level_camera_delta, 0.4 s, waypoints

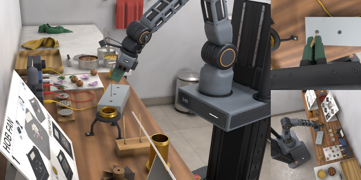R -61 430 1159, -43 90 -2, -3 1 100, 3. Base. Camera 576, 1 38 92, 100 -3 0

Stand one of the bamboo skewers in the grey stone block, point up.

R500527497499500501497
